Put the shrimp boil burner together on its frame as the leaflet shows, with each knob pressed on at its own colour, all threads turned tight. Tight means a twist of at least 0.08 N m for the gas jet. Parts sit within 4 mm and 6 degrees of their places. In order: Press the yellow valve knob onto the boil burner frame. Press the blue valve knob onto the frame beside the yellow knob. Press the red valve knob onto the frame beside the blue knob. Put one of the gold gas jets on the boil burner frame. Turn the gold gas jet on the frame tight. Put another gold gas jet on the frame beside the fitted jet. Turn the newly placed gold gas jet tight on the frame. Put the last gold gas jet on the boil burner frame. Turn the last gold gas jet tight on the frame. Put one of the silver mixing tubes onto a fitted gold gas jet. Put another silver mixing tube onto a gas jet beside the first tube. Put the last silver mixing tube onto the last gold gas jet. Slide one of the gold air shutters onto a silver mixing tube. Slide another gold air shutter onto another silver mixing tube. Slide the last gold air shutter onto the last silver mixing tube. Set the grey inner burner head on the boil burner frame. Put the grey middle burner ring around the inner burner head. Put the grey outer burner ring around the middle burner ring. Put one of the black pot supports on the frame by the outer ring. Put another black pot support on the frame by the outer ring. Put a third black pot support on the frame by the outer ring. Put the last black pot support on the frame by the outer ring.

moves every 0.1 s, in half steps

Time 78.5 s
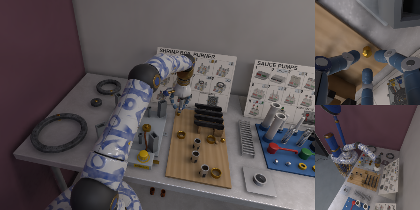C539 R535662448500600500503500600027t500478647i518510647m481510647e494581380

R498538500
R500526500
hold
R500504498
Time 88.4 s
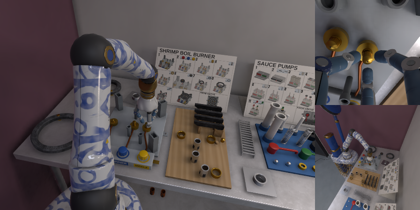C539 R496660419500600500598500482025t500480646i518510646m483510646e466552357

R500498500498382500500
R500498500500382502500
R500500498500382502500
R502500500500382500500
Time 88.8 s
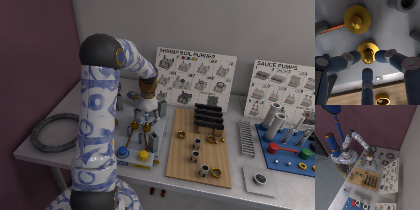C539 R496660418500600500577500564025t500479646i518511646m482510646e472551355

R500500500500382500500
R500500500498384500500
R500500500498384500500
R500500500500382500500
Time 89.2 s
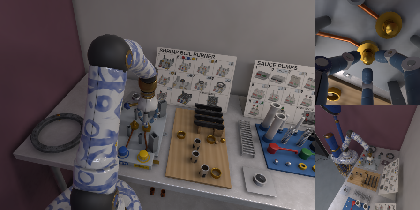C539 R496660419500600500500500600025t500479646i518511646m482510646e477551354

R500498500500382500500
R500500500500382500500
R500500500500382500500
R500500500498384500500
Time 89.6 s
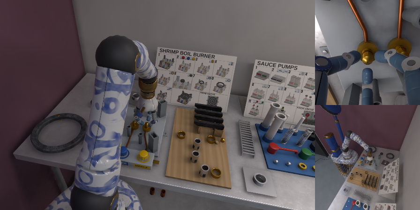C539 R496660419500600500431500572025t500479646i518511646m482510646e481551353

R500500500498382500500
R500500500500382500500
R500500500500382500500
R500500500500382500500
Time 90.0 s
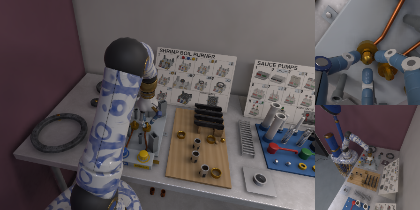C539 R496660419500600500402500483025t500479646i518511646m482510646e486551352

R500500500500382500500
R500502498500384500500
R500506500500382500500
R500512500500382500500
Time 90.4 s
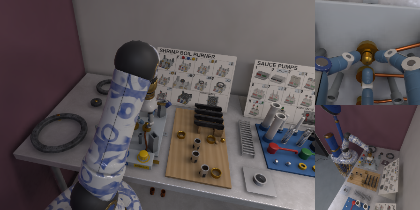C539 R495660419500600500440500420025t500479646i518511646m482510646e492552351

R502514500500390500500
R502508500500430500500e528510499
R500502500500474500500
hold
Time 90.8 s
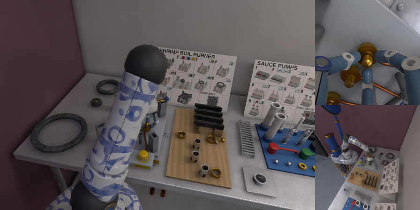C539 R496662419500600500490500401025t500479646i518511646m482510646e497554351

hold
Rt500502500i498499500m502499500
Rt500504500i496498500m504498500
hold
Rt500504500i496497500m504498500
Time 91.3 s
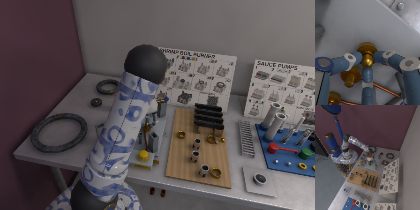C539 R496662418500600500489500401019t500483646i515509647m485509646e497554350

Rt500504500i496497500m504498500
Rt500501500i499499500m500499500
Rt500503498i495497497m504497497
Rt500508496i489494494m510494494
R500500500500506500500t500512494i485492491m515492491
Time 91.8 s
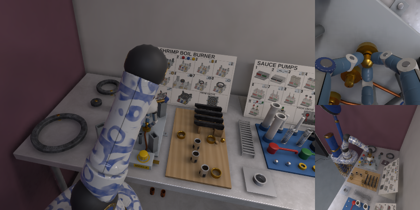C539 R496662418500600500489500401013t500485646i512507646m488507646e497554350

R500498500500534500500e506502499
R500498500500568500500
R500498500500594500500m513492492
R500498500500610500500i487492492
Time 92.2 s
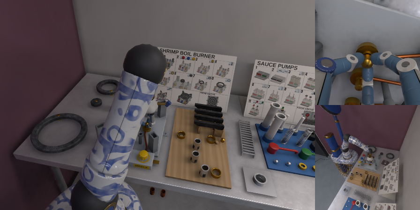C539 R496662419500600500448500414012t500486646i512507646m488507645e496554351

R500498500502618500500
R500498500502618500500
R502498500500620500500
R502498500500618500500
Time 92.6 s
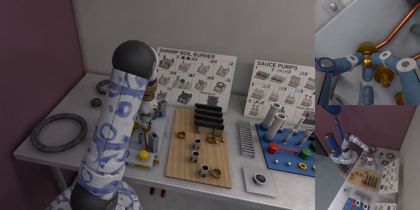C539 R496662419500600500401500485012t500486646i512507646m488507645e490552352

R502498500500618500500
R500498498500620500500
R500498498500620500500
R500498498500618500500
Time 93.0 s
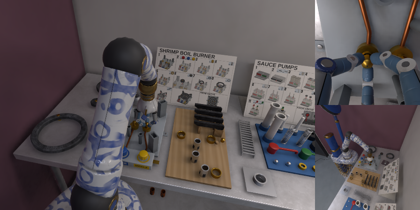C539 R496662419500600500419500558011t500486646i512507646m488507645e484552353

R502498498500618500500
R502498498500620500500m513490492
R500498498500620500500
R500498498500618500500
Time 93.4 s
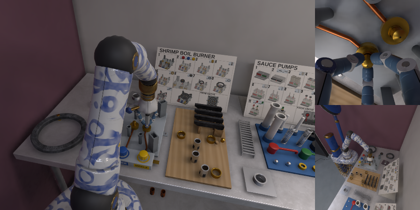C539 R496662419500600500504500600012t500486646i512507646m488507645e479552355

R500498498500616500500
R500498498500618500500
R500498498500620500500
R500498498500620500500
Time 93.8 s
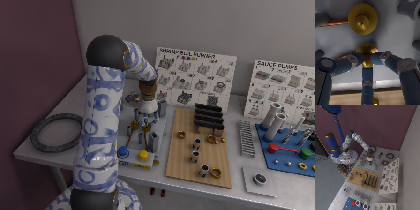C539 R496663419499600500579501561011t500486646i512507646m488507645e475552356

R500498498500618500500
R500498498500618500500
R500498498500618498500
R500498498500618498500
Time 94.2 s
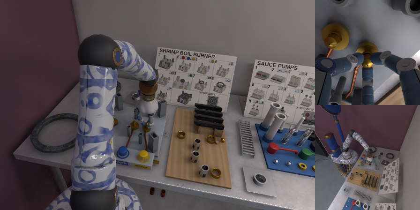C539 R496663419500600500598500478011t500486646i512506646m489507645e469553358

R500498500500618500500
R500498500500618500500
R500498500500620500500
R500498500500618500500e461510510
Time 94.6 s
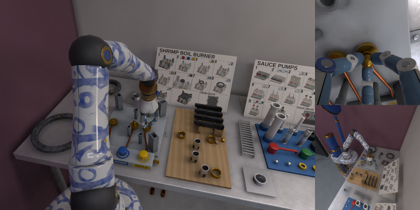C539 R496663419499600500545500411011t500486646i512506646m488507646e463554359

R500498500500618498500
R500498500500610498500
R500498500500570500500
R500498500500526500500
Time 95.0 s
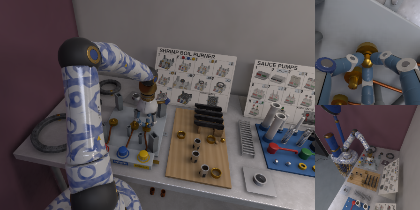C539 R496663419500600500474500404011t500485646i512506646m488507646e456557362

hold
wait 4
R502496500
hold
hold
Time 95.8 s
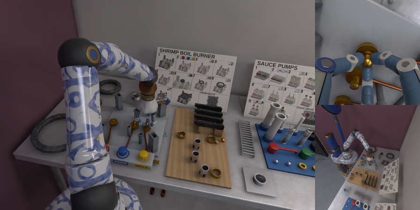C539 R496663419500600500472500404012t500486646i512506646m488507646e456557362

R502496500500494500500t500506497i494496496m506495496
R500496500500486500500t500499500i500499500m501500500
R500492500500460500500i501500500m499500500
R500490500500430500500t500498500i501500500m499501500
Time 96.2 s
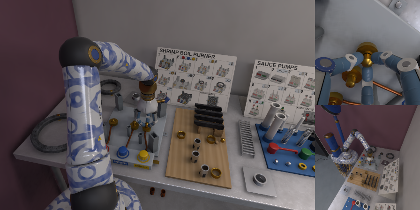C539 R496662419500600500493500400015t500484646i513507646m486507646e457556361

R500486500500406500500t500498500i502501500m499501500
R500486500500390500500t500497500m498501500
R500490498500384500500i503502500m497502500
R500496498500384500500t500498500i503502500m497502500
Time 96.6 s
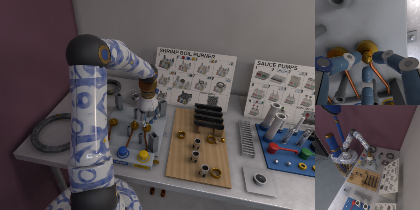C539 R496660419500600500559500419020t500481646i515508646m485508646e463553358

R500500500500382500500t500498500i503502500
R500500500498382500500m498501500
R500500500498384500500
R500500500500384502500
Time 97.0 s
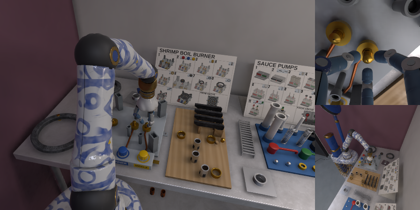C539 R496660419500600500600500504025t500479646i518510646m482510646e469552356

R500500500500382502500
R502498500500382500500
R500498500500382500500
R500500500498382500500
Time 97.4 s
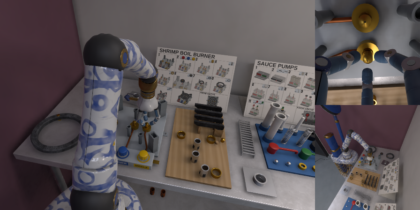C539 R496659419500600500561500579025t500479646i518510646m482510646e474551354

R500500500498384500500
R500500500500384500500
R500500500500382500500
R500500500500382500500
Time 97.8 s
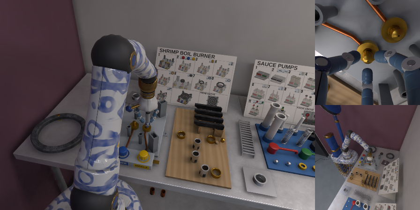C539 R496660419500600500489500599025t500479646i518510646m482510646e479550353

R500500500498382500500
R500500500498382500500
R500500500500384500500
R500500500500384500500
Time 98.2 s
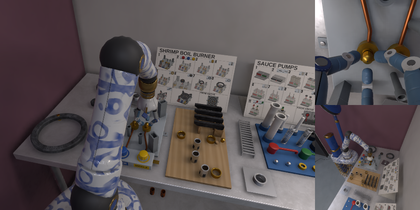C539 R496660419500600500417500556025t500479646i518510646m482510646e484551352

R500498500500382500500
R500500500500382500500
R500500500500382500500
R500500500500382500500
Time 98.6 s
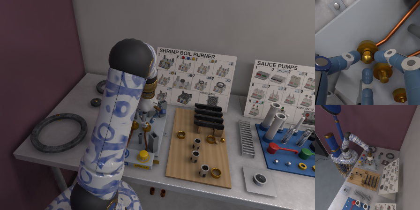C539 R496660419500600500404500472025t500479646i518510646m482510646e489551351

R500502500498382500500
R500508498498382500500
R500512500500384500500
R500512500500392500500
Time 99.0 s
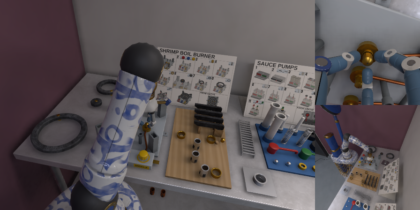C539 R496661419500600500469500405025t500479646i518510646m482510646e495553351

R502508500500432500500e528510497
R500502500500476500500
R500500498500496500500
hold
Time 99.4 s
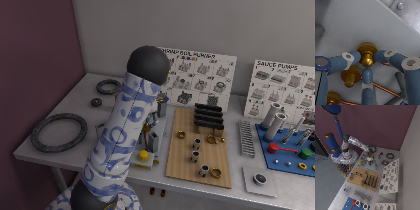C539 R496662418500600500490500401025t500479646i518510646m482510646e498554350

hold
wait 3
R500500502
hold
hold
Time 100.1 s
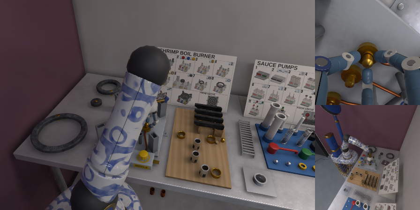C539 R496662419500600500489500401025t500479646i518510646m482510646e498554351

R500500498
hold
R500500500t500504500i497498500m504498500
hold
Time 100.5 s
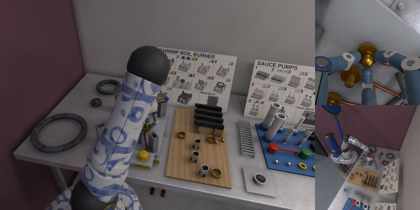C539 R496662419500600500489500401022t500481646i517510646m483509646e498554351

Ri497498500
Rt500504500i496498500m504498500
Rt500504500m504498500
Ri496498500
Rt500503498i495497497m505497497
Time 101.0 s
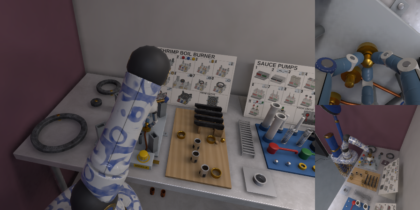C539 R496662419500600500489500401014t500485647i513508647m487508647e498554351

Rt500508495i489494493m511494493
Rt500511494i485491491m515491490
hold
R500498500500518500500i487492492
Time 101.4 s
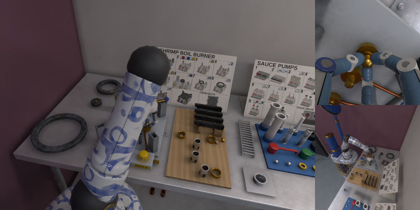C539 R496662419500600500489500401012t500486645i512507646m488507646e498554351

R500498500502552500500i487493492
R500498500502582500500
R500498500500604500500
R500498500500616500500
